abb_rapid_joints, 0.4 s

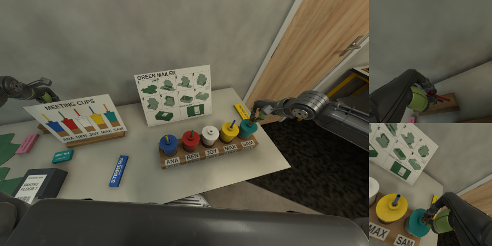R joints 65 75 -72 119 60 -56 38, 462 -297 184, 0 1 -100, 98 21 0, 1, tips 16 36 125, 24 50 126, 7 55 125, -10 42 59, -21 40 54. L joints 74 76 -80 58 79 -47 16, 505 673 178, 0 1 -100, -87 -50 -1, 3, tips 15 -35 124, 24 -52 125, 6 -55 125, -10 -40 66, -21 -39 59. Torso joints 475. Base. Head 3 54. Camera 95 5 634, 59 3 -81, 5 -100 0
T_ROB_R: MoveAbsJ [64.6,75.2,-71.9,118.8,59.9,-55.8,38.3], vmax, fine, tool0;
T_ROB_R: g_MoveTo 1.1;
T_ROB_R: Set_thumb [15.8,36.4,124.7];
T_ROB_R: Set_index [24.1,49.9,125.6];
T_ROB_R: Set_middle [6.5,55.2,125.2];
T_ROB_R: Set_ring [-9.6,41.7,59.1];
T_ROB_R: Set_little [-21.2,40.2,53.8];
T_ROB_L: MoveAbsJ [73.7,75.8,-79.8,58.0,79.4,-46.5,16.1], vmax, fine, tool0;
T_ROB_L: g_MoveTo 3.1;
T_ROB_L: Set_thumb [15.2,-35.2,124.2];
T_ROB_L: Set_index [23.5,-51.7,125.3];
T_ROB_L: Set_middle [6.0,-54.9,125.5];
T_ROB_L: Set_ring [-9.8,-40.0,66.1];
T_ROB_L: Set_little [-21.0,-39.4,59.3];
Set_torso [475.1];
Set_base [0.0,0.0,0.0];
Set_head [2.9,53.9];

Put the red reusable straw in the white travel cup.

T_ROB_R: MoveAbsJ [63.9,74.9,-72.3,118.6,58.9,-55.1,38.7], vmax, fine, tool0;
T_ROB_R: g_MoveTo 25.4;
T_ROB_R: Set_thumb [14.7,27.2,124.5];
T_ROB_R: Set_index [24.1,67.2,126.6];
T_ROB_R: Set_middle [6.6,66.4,125.1];
T_ROB_R: Set_ring [-9.6,41.7,61.1];
T_ROB_R: Set_little [-21.2,39.2,57.8];
T_ROB_L: g_MoveTo 0.0;
T_ROB_L: Set_thumb [15.2,-40.5,122.6];
T_ROB_L: Set_index [22.6,-48.9,124.3];
T_ROB_L: Set_middle [6.0,-52.9,124.3];
T_ROB_L: Set_ring [-9.8,-40.0,63.6];
T_ROB_L: Set_little [-21.0,-39.4,57.3];
